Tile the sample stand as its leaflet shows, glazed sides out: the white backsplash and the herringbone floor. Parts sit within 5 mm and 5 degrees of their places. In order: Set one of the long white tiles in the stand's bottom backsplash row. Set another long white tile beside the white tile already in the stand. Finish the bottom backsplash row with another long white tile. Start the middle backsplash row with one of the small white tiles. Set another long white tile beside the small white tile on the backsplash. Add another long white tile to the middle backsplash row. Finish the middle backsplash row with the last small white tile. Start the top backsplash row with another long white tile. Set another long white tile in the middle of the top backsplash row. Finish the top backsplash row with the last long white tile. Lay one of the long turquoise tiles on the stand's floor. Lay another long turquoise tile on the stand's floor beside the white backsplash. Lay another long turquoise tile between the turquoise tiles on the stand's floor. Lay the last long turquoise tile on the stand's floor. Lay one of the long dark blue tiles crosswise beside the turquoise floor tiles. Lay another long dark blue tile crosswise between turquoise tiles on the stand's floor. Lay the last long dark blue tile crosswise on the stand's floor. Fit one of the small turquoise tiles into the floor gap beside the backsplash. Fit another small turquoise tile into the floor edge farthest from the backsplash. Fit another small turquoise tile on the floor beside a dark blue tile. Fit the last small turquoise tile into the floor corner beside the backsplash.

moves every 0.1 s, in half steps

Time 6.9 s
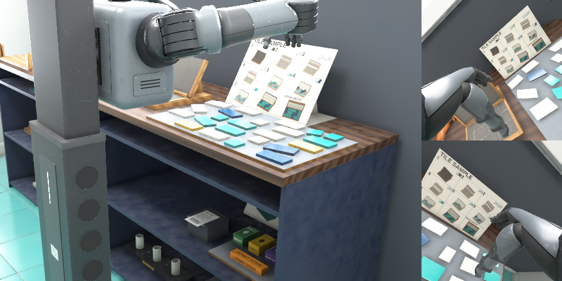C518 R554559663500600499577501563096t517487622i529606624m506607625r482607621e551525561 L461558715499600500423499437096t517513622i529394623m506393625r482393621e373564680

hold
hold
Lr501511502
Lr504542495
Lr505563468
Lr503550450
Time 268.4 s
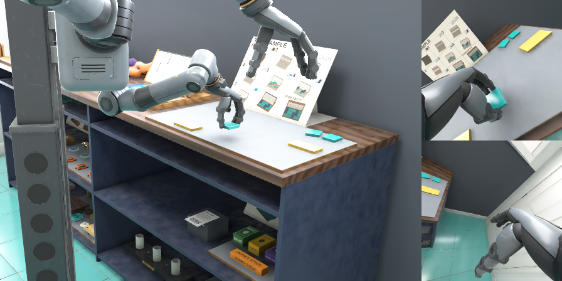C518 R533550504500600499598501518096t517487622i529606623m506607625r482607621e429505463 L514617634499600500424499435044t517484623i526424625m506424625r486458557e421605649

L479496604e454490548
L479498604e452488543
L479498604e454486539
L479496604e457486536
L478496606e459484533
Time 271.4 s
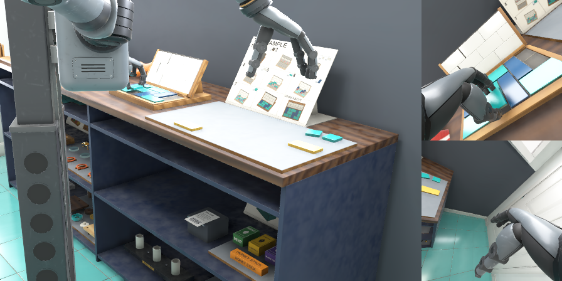C518 R533550504500600499598501518096t517487622i529606623m506607625r482607621e429505463 L421618758505600504425506435044t516484624i526424625m506424625r486458557e359571662

L494514504
hold
L501502498
hold
L500500500
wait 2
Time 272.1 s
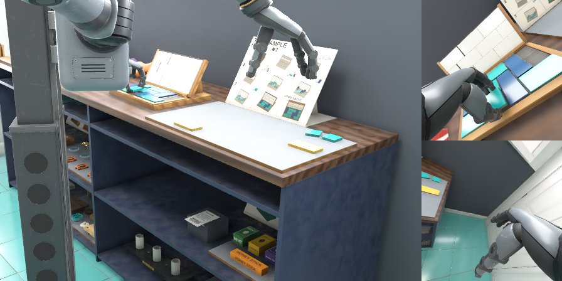C518 R533550504500600499598501518096t517487622i529606623m506607625r482607621e429505463 L421620758504600505425506435044t516484624i526424625m506424625r486458557e360572662

hold
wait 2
L500506500501502498500
L500512500t501491499i500503499m500505498
L500510500t500497500i500501500m500502500
Lt500501500i500499500m500499500
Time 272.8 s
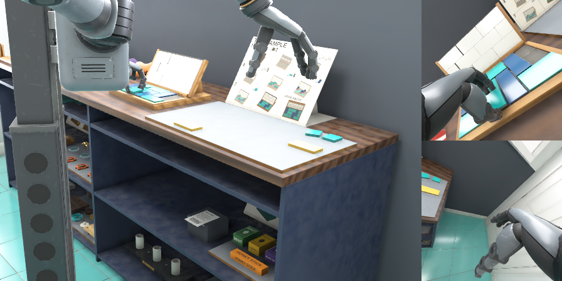C518 R533550504500600499598501518096t517487622i529606623m506607625r482607621e429505463 L421621758505600505424507435044t516485624i526424624m506424625r486458557e360572662

Lt500501500i500499500m500499500
Lt500502500i500498500m500498500
Lt500502500i500497500m500498500
Lt500503500i500497500m500497500
Lt500501500m500497500r500501505
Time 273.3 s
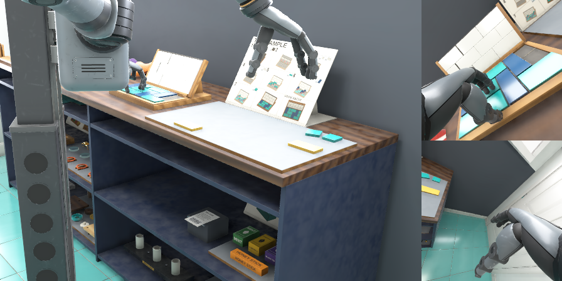C518 R533550504500600499598501518096t517487622i529606623m506607625r482607621e429505463 L421621758505600505424507435051t516488624i527420625m506420625r487458557e360572662

Lr500502506
Lr500502507
Lt501499500r500501505
hold
Lr500500502
L500496500
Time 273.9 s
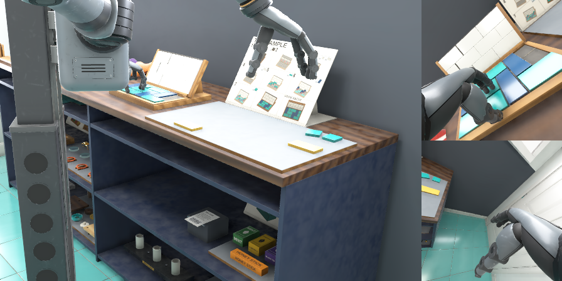C518 R533550504500600499598501518096t517487622i529606623m506607625r482607621e429505463 L421621758505600505424507435052t517487624i527420625m506419625r487460566e360572662

L499480502
L500464511t500499500m500501500
L505464535500494500500i500501500
L511470558500486500500
L513482557503476499500
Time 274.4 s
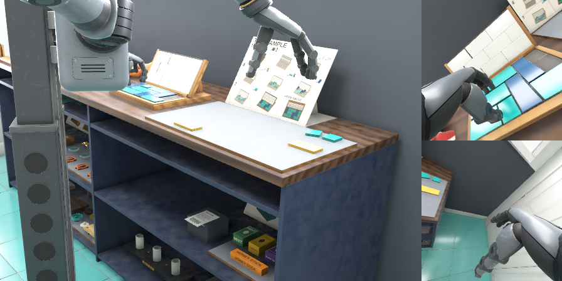C518 R533550503500600499598501518096t517487622i529606623m506607625r482607621e429505463 L422614765505600505428507431050t517487624i527420625m506420625r487460567e362570668

L509494541504468500500
L507498531505464498500
L506496528503462497500
L506498528503462497500
L507500531504464500500
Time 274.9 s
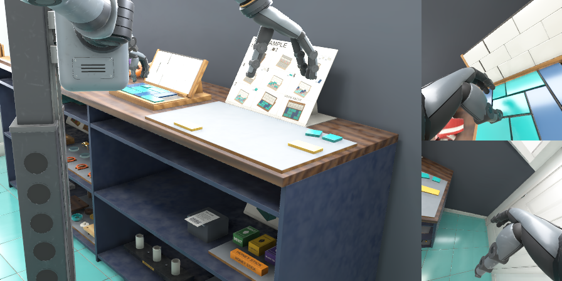C518 R533550503500600499598501518096t517487622i529606623m506607625r482607621e429505463 L424612775505599510454511412050t517487624i527420625m506420625r487460567e369576671

L508502533504462500500
L509500532503462499500
L508502529503464499500
L506504528505468498500
L505514526503476499500
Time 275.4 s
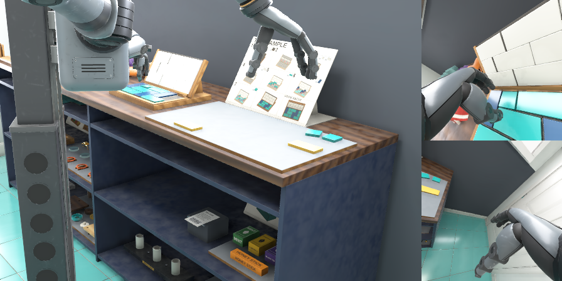C518 R533550504500600499598501518096t517487622i529606623m506607625r482607621e429505463 L426613783502599514484514402050t517487624i527420625m506420625r487460567e380584674

L504522521500486500500
L504516512502494501500
hold
L498502499
hold
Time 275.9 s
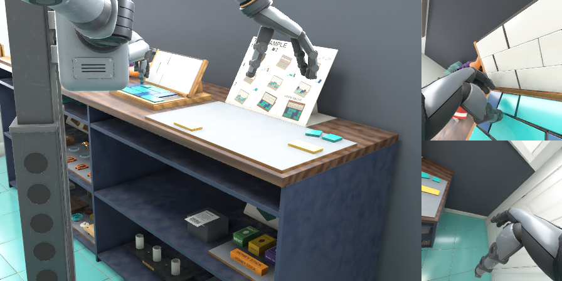C518 R533550504500600499598501518096t517487622i529606623m506607625r482607621e429505463 L426616787501599515493515401050t517487624i527420625m506420625r487460567e384585676

hold
hold
hold
L500508500
L500514500
L500518500
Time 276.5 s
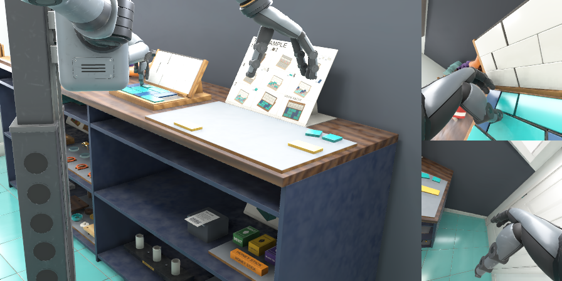C518 R533550504500600499598501518096t517487622i529606623m506607625r482607621e429505463 L426618787501599515493515401050t517487624i527420625m506420625r487460567e384585676

L500516500499498502500
L501510503
L505502504
L505502504
L505502504t500499500
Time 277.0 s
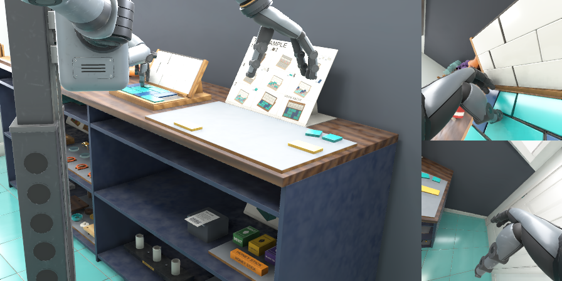C518 R533550503500600499598501518096t517487622i529606623m506607625r482607621e429505463 L427620788500599515494515401050t517487624i527420625m506420625r487460567e385586676

L507502505
L506502507
L506500507
L505500504
hold
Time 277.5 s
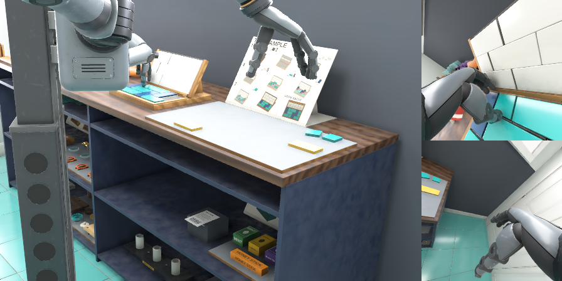C518 R533550504500600499598501518096t517487622i529606623m506607625r482607621e429505463 L428620789500599515494515401050t516487624i527420625m506420625r487460567e386586677

hold
L502480496t501499500
L509462489t501501500i500497500m500498500
L530462465t500502500
L549472438498500499500t500502500i500498500
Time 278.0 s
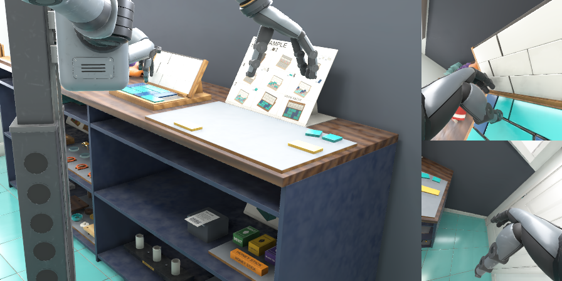C518 R533550504500600499598501518096t517487622i529606623m506607625r482607621e429505463 L433613783500599515494515401053t517487624i527418625m506418625r487460567e386586676

L563484424e499516476
L569492420496502500500
L570496418
L572498419496500500500
L573498417496500500500
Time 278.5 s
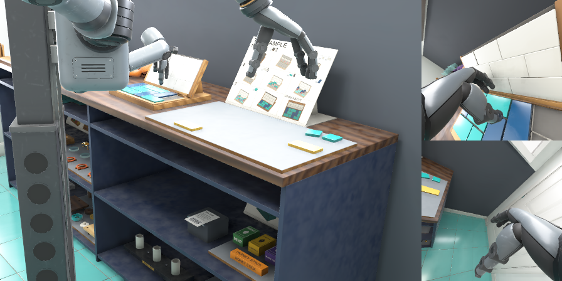C518 R533550504500600499598501518096t517487622i529606623m506607625r482607621e429505463 L452611761500599513493513401054t517488624i527418625m506418625r487460567e388591670

L572496419496502500500
L570496418496502500500e523516492
L570496418494502500500e528514496
L569498422e534514497
L573498422496500500500e541516495
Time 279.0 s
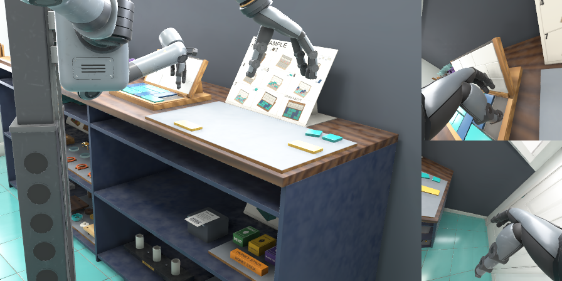C518 R533550504500600499598501518096t517487622i529606623m506607625r482607621e429505463 L471611739500600509492509401054t517488624i527418625m506418625r487460567e395596667

L576500425496500500500e548516498
L581502429496502500500e556514501
L583506435496502500500e562512502
L588508439496500500500e568510502
L590510448496500500500
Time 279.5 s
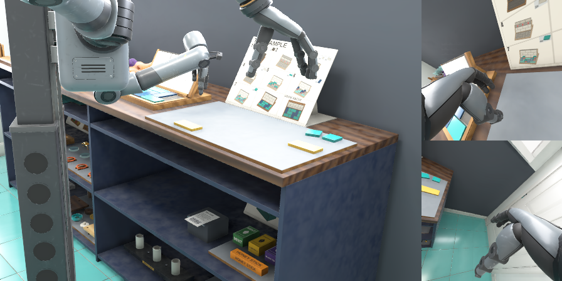C518 R533550504500600499598501518096t517487622i529606623m506607625r482607621e429505463 L494612721500600506492506401054t517488624i527418625m506418625r487460567e411600667

L594512456496502500500
L596514461496502500500
L593516469
L575514475498500499500
L549508481
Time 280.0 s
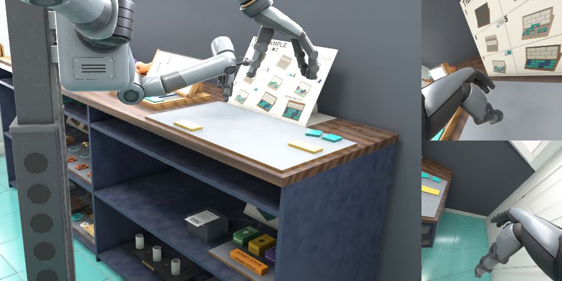C518 R534550504500600499598501518096t517487622i529606623m506607625r482607621e429505463 L517615712499600504491504400054t517488624i527418625m506418625r487460567e431600666

L523502490
L505500498
hold
hold
hold
hold
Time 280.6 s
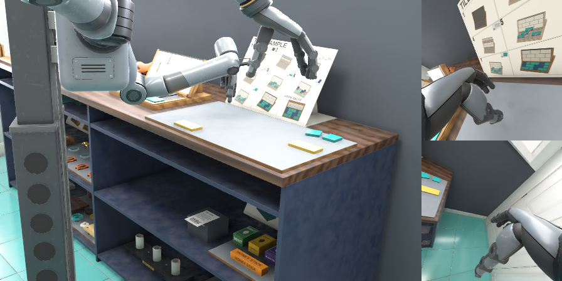C518 R533550504500600499598501518096t517487622i529606623m506607625r482607621e429505463 L518616711500600504491504400054t517488624i527418625m506418625r487460567e434599666

L500500500 B500500496
B500500483
B500500464
R498500495 L502498496 B500500447
L502498494 B500500438
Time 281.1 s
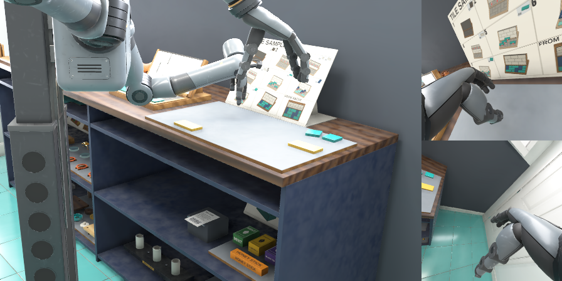C518 R526550493499600499600501509096t517487622i529606623m506607625r482607621e418505462 L530616701500600503482503402054t517488624i527418625m506418625r487460567e442599663

B500500435
B500500439
B500500449
B500500464
R501500503 L499500502 B500500481
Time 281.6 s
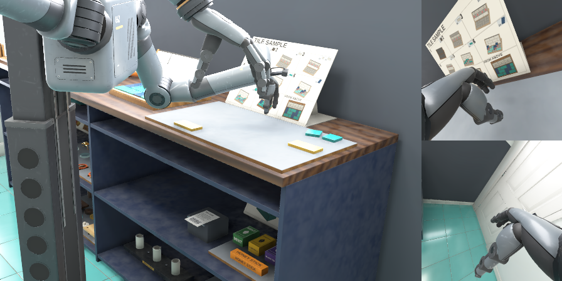C518 R505550471500600500599500488096t517487622i529606623m506607625r482607621e394505463 L552616673501600504462504407054t517488624i527418625m506418625r487460567e458599655

R503500503
L498500504
hold
hold
hold
